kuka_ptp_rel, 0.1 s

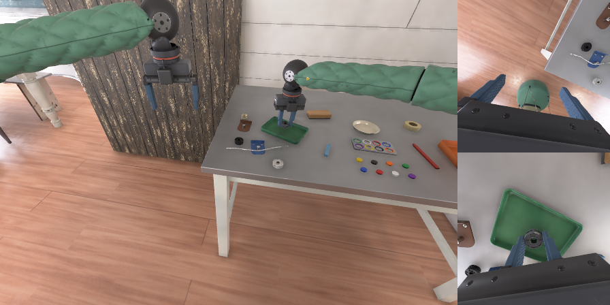R joints 96 41 -102 88 -86 82 -134, 883 -242 41, 0 0 -100, 0 -100 0, 35. L joints 101 45 -86 113 102 -97 69, 691 152 226, 0 0 -100, 0 -100 0, 110. Torso joints 516. Camera 148 -1 504, 76 0 -65, -1 -100 0

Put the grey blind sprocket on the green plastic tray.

R: PTP_REL {A1 -0.31, A2 0.01, A3 -0.05, A4 0.04, A5 -0.23, A6 -0.27, A7 0.06}
R: GRIP(24.9)
